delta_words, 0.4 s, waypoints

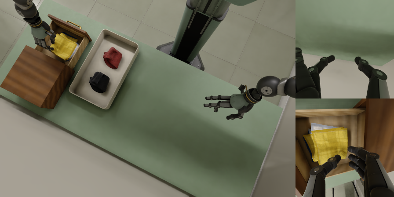R -550 869 432, -12 97 -21, -44 -24 -86, 19, tips 0 -19 145, 23 17 147, 0 17 147, -23 17 147. L 357 781 37, -34 86 -37, 86 13 -49, 52, tips 0 36 145, 23 -102 129, 0 -34 147, -23 -103 129. Base. Camera 1783, 0 99 14, 100 0 0

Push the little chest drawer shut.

R right 6 up 15 away 12 tipaway 0 open 1t500500500i500500500m500501500r500500500 L right 0 open 1t500500500m500500500r500500500 B500500500
